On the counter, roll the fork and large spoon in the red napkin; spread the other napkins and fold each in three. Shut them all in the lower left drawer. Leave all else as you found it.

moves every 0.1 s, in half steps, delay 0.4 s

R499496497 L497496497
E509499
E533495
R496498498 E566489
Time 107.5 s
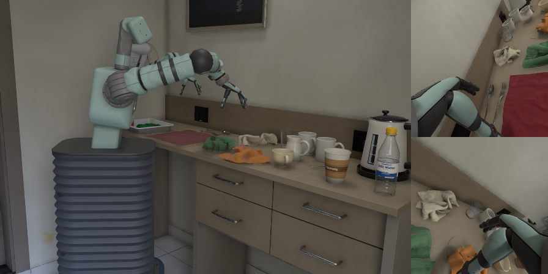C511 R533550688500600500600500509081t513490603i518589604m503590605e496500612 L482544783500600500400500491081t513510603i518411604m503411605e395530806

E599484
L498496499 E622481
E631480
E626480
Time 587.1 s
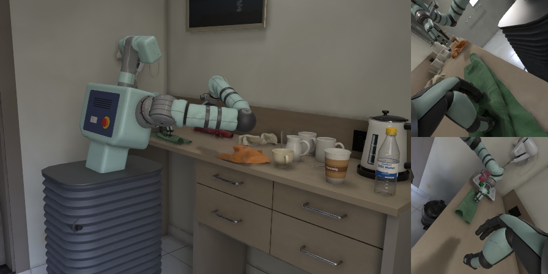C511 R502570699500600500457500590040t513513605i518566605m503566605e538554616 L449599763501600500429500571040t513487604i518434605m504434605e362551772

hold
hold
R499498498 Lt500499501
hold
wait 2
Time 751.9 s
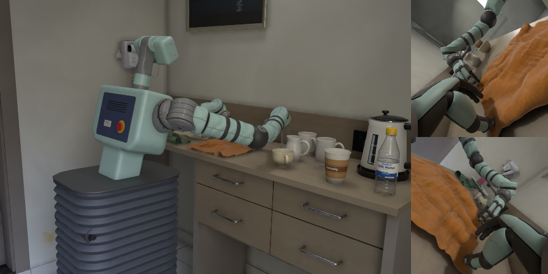C511 R562596704487596525437472572040t512513605i518566606m503565605e549570614 L542596724524596485434528570040t513487604i518434605m504434605e446567737

R499502499
Lt501502501
Rt502499500
Lt501503500
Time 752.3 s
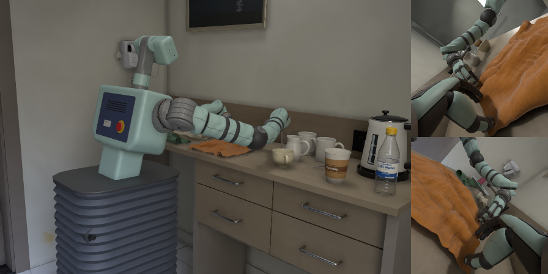C511 R561597704487596525437473572040t512513605i518566606m503565605e549570615 L542597724524596485434527570039t512486604i518434605m504434605e447567736

L496504501
L494504505
R499500501 L489502512t501504501
L485502516t501506501
Rt502498501 L482502516t501507501
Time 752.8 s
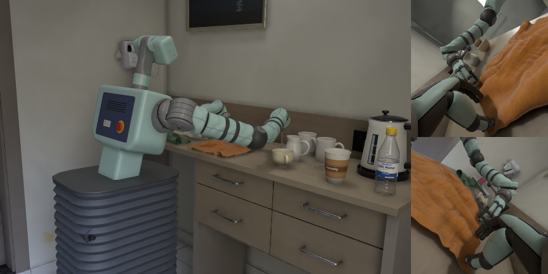C511 R561597704488596525437473572039t512514604i518566606m503565605e549570615 L542597724524596485434527570038t512485604i518434605m504434605e447567737

L483502517
L483502517t501508501
R500500500t502498500 L483502517t500508500
L483502517t500509500
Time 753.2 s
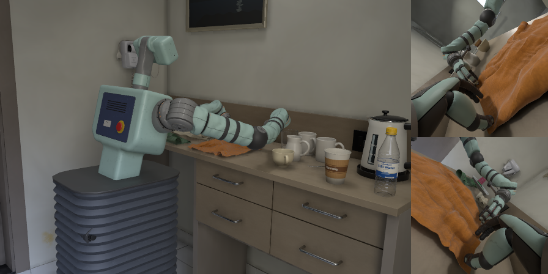C511 R562597704487596525437473572039t513514604i518566606m503565605e549570615 L540597726524596485434527570037t513484604i518434605m504434605e445567738

L483502517
Rt501497500 L483502517t500508500
L483502517
L485502513t500509501
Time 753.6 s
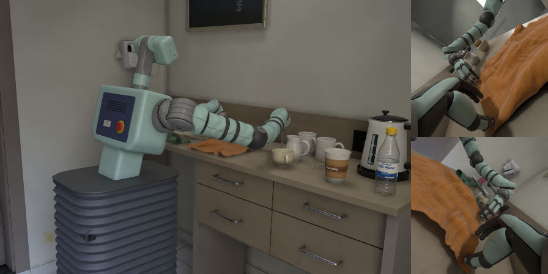C511 R562597704487596525437473572039t513514605i518566606m503565605e549570615 L537597730524596485434527570039t513486604i518434605m504434605e442568740

Rt499494501 L488500511t500510501
R500498500
L496502504
R499500499t499494500 Lt499510500
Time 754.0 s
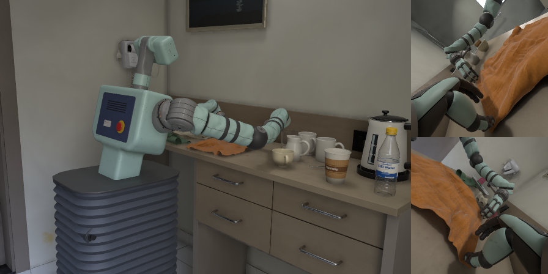C511 R562597704487596525437473572038t514515604i518566606m503565605e549570615 L534597734524596485434528570038t513485604i518434605m504434605e440568741

hold
Rt499495500 L497504500
Rt499495500 Lt500506499
Rt499500500i500497500m500497500 Lt500502500i500502501m500503500
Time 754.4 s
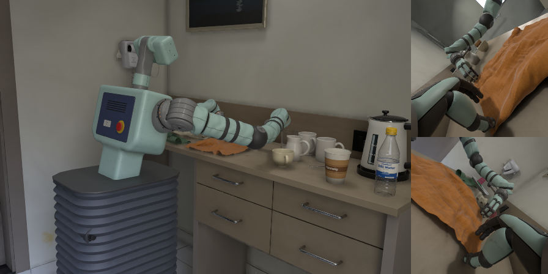C511 R562597704487596525437473572040t513513605i518566606m503565605e549570615 L534596735524596485434527570042t513489605i518434605m504434605e440568741

R499496499t500503499i499497499m500498499 L497500500t500496500i500503501
R499492499t500508499i499494499m500497499 L497496500t500495500i500503500
R499486499t501514498i499491498m500496499 L497490500
R499480499t501514497i500491498m500496499 L496482498i500503500m500501500e503486500
R496480501499500499500t499497501i500503501m500500501 L496480496501500501500t501494499i500506499m500503499
R493484504496498496500m500502501 L496482496504498504500t500498500i500501500m500501500
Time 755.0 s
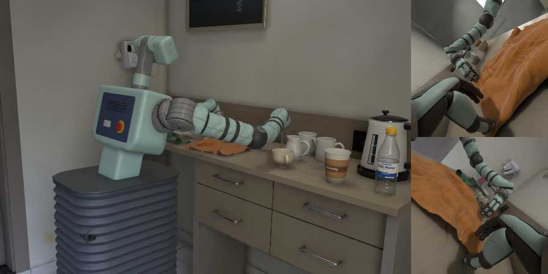C511 R562597704487596525437473572037t513514604i518563605m503563605e549570615 L533597735524596485434527570040t512489605i518436606m504437605e439568742

R490488506491496492500 L497488497508498509500i500498500m500499500
R489488512488496489500 L497490497511498512500
R488490513487496488500t500498500 L496490496512498513500t500501500
R487490512485496486500 L496490496513498512500
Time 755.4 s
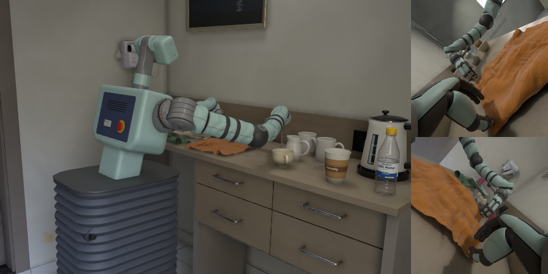C511 R562594705488596524436474572024t513523603i517558605m503561605e549568616 L533594734523596486434526570031t513483604i518441605m504439605e439565742

R485490513485494486500 L496490496515498514500
R487490512485494489500 L496490496512498513500
R490492509489496491500 L496492496509498510500
R493494507493498493500 L496496496507498507500
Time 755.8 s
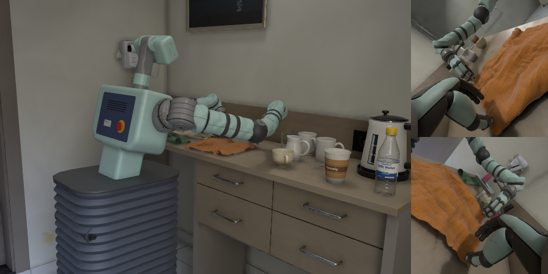C511 R560592707495599515432486572034t512516605i517562606m503562605e549563621 L533592734514599494431514571034t513484604i518438605m504437605e441560742

R494494502 L497494497504500504500
R496494498499500499500
hold
hold
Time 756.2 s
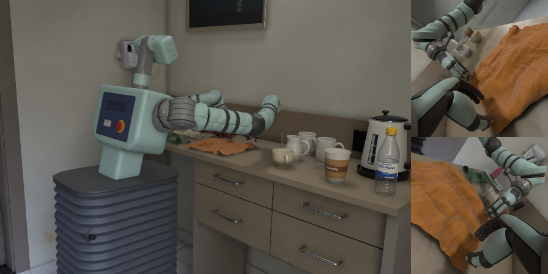C511 R558591710503600505429498570034t512516605i517562606m503562605e547559627 L532591734505600503429502570034t513484604i518437605m504437605e444556742

R497502500 L497502497
R497508500 L497508497
R499512501 L497512497
R497514503 L499516496
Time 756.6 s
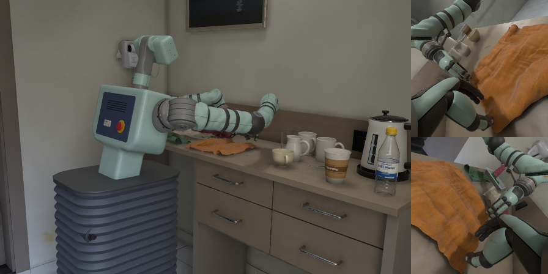C511 R558591710504600504429500570034t512516605i517562606m503562605e547558627 L532591734504600504429500571034t513484604i518437605m504437605e444556741

R496516501 L499516496
R497516500 L499514496
R497512500 L499510496
R496510498 L497508497
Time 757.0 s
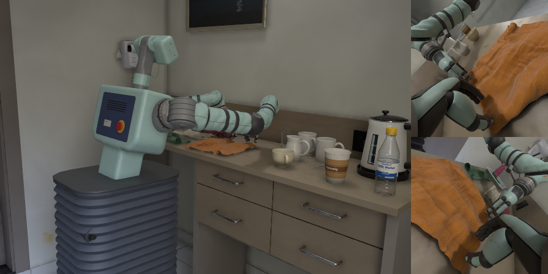C511 R558594710504600504429500570034t512516605i517562606m503562605e547560628 L532594733504600504429500571034t512484604i518437605m504437605e444557741

R497508497 L499508499
R499508499 L499508499
R499506499 L497506497
R497504497 L496504498
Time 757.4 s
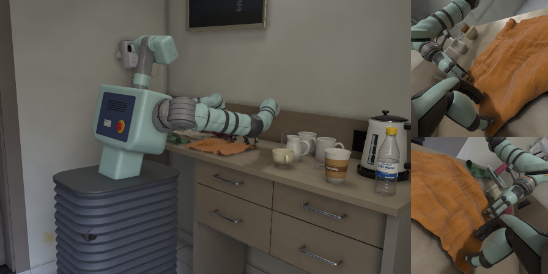C511 R558597711504600504429500570034t512516605i517562606m503562605e546562628 L533597733504600504429500570034t513484604i518437605m504437605e444559741

hold
Ri501500500
hold
Lt502500500
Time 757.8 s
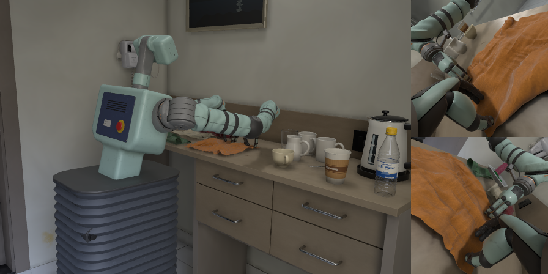C511 R558599711504600504429500570034t512516605i517562606m503562605e546563628 L533599733504600504429500571034t512484604i517437605m504437605e444560740

Rt500503500i501497500m500497500 Lt502497500i500502500m500502500
Rt500505500i500495500m500495500 L500502500t501495500i500505500m500505500
R497502500m500495500
Rt500505500i500494500m500495500 Li500505500m500505500
Rt500505500i500494500m500495500 Lt501496500i500505500m500505500
Rt500505500i500494500m500495500 Li500505500m500505500
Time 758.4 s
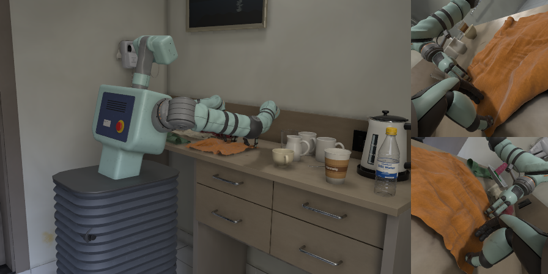C511 R558599711504600504429500570032t512517605i518562605m503561605e546563628 L533599733504600504429500571033t512484604i517438605m504438605e444560740

Rt500505500i500493500m500495500 Lt500496500i500506500m500505500
Rt500504500i500492499m500495500 Lt500496500i500507499m500505500
Rt500505500i500496499m500495500 Lt500496500i500508499m500505500
Rt500505500m500495500 Lt500496500i500503499m500505500
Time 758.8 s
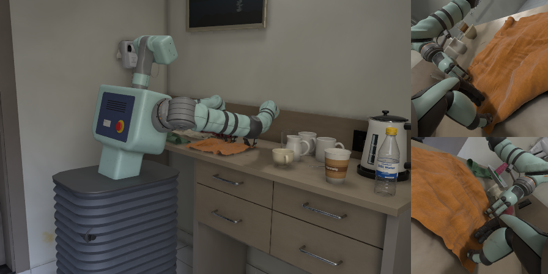C511 R557599711504600504429500570022t512522605i518558606m503555605e546563628 L533599733504600504429500571024t512479604i517441606m504444605e445560740

Rt500505500m500495500 Lt500496500m500505500
Rt500505500m500495500 Lt500496500m500505500
Rt500505500m500494500 Lt500496500m500505500
Rt500505500m500494500 Lt500496500m500506500
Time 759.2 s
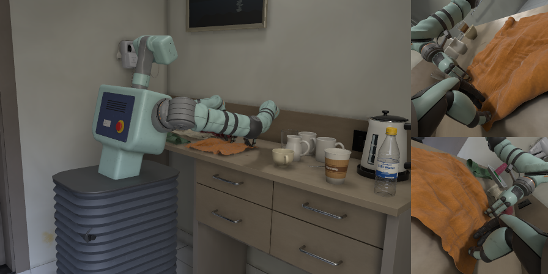C511 R557599711504600504429499570012t513528605i518557606m503549605e546563628 L533599733504600503429500571015t512475604i517444606m504451605e445560740

Rt500505500m500494500 Lt500495500m500506499
Rt500505500 Lt500495500m500503499
Rt500506499m500497499 Lt500494500m500501499
R500504497t500505498i500495499 Lt501494500
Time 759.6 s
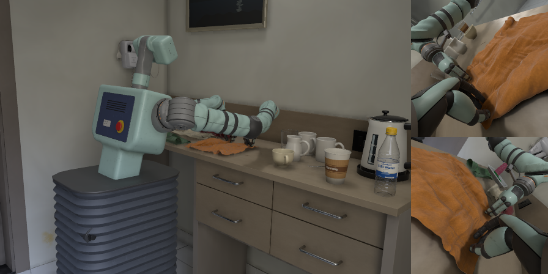C511 R557599711504600504429500570003t513534605i518557606m503542606e546563628 L533599733504600504429500571010t512472605i517445605m504454606e445560740

Rt501509497i500492498m500496498 Lt501494500
Rt501510496i500491498m501495498 Lt501493499
Rm501496498 Lt501493499
Lt501495498i500502499m500504498
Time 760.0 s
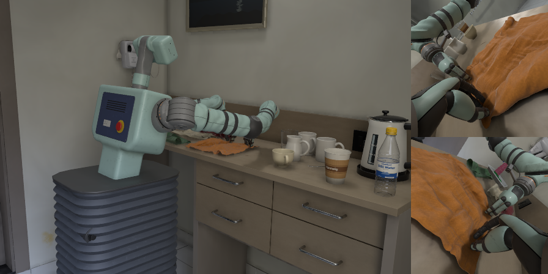C511 R557599711504600504429500570000t513538605i518556606m503540606e546563628 L533598733504600504429500571005t512468605i517445605m504455606e445560740

Rt499503498 Lt501492497i500505499m500505498
Lt501490496i500506499m500506498
hold
Lm500506498
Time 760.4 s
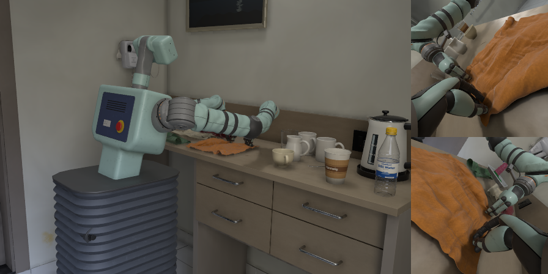C511 R557599711504600504429500570000t514544602i518553605m504537605e546563628 L533598733504600504429500571001t512463605i517445605m504454606e445560740

hold
Li500504499
R499502499 L497502500
hold
R499502499 L500502500t500492497
R499502499
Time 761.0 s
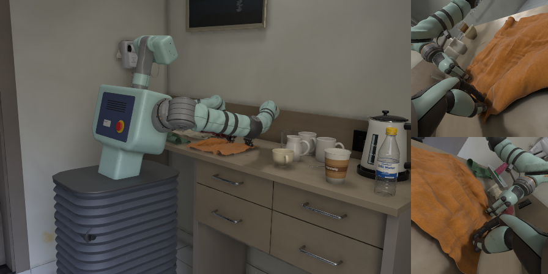C511 R557599711504600504429500570000t514544602i518553605m504537605e546563628 L533599732504600504429500571000t513461604i517448605m503456606e445560740

R497502500 L499502499
R497502500 L499502499
R497502500 L500502500
R497502500 L501502499
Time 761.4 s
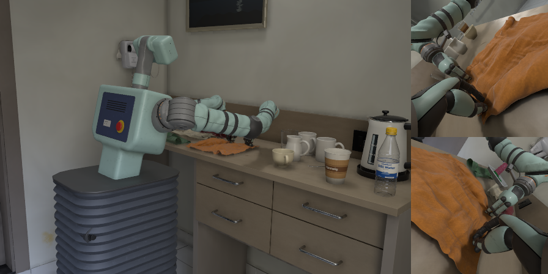C511 R557599711504600504429500570000t514544602i518552605m504536604e546563628 L533599732504600504429500571000t513461604i518448605m503456606e445560740

R497502500 L500502497
R497502500
R496502501 L500502497
hold
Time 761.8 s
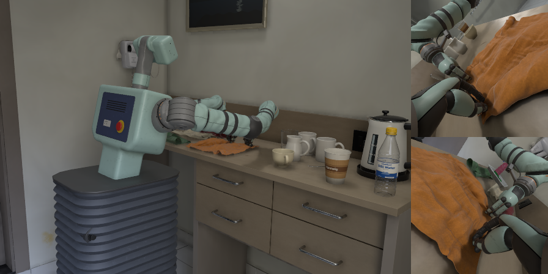C511 R557599711504600504429500570000t514543602i518550605m504536604e546563629 L534599732504600504429500571000t513461604i518449605m503457606e445560740

L500502497
R496502501
L500502497
hold
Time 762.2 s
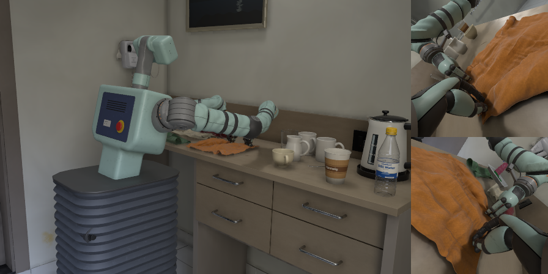C511 R556599712504600504429500570000t514543602i518550604m504536604e545563629 L534599732504600504429500571000t513461604i518449605m503457606e446560739

hold
hold
R497498500t500509496i499495498m500497498 L499500499t501488495i500506498m501506497
R497494500i499494498 L499496499t501487495
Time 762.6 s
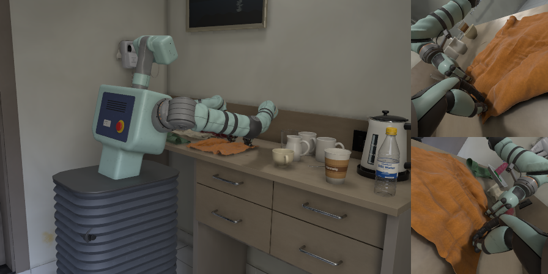C511 R556599712504600504429500570000t514542602i518550604m504536604e545563629 L534599731504600504429500571000t513461604i518449605m503457606e446560739

R499488499t500510496 L497492497
R497482497 L497486497t501487495
R495478497 L495480497i499507498
R493478495 L493478495
R492476491503500497500i500492497 L492476494503500497500
R489474488504500496500 L489472491504500496500t500487494
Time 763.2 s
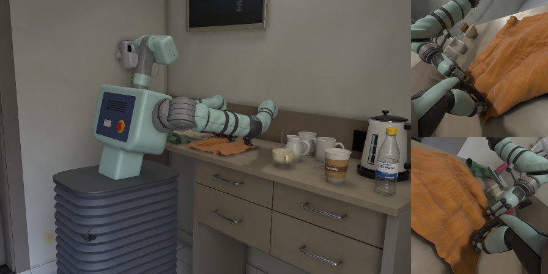C511 R556598712504600504429500570000t514544602i517551605m504535604e546562629 L534598731504600504429500571000t514460604i518449605m503457606e446560739

R487470485506500495500t501508496m500501499 L487470488505500493500
R485468486507500493500 L484468488506500492500
R484468485507500493500t500504498i499495498m500502500 L484468488507500493500
R485468486506500495500t499496501i499500500m500504501 L485468489506500495500m501506497
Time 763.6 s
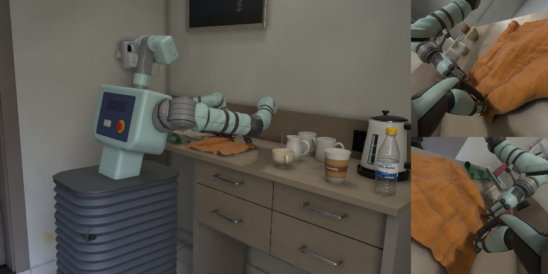C511 R555593711506600505429500570000t513544602i518551605m504535604e547561626 L533593731505600505429500571000t514460604i517449605m503457606e444557741

R488474489504500496500 L488474489504500496500e491486508
R491482492503500497500t499496501i500499500 L491482492502500496500
L495490497
R497496497
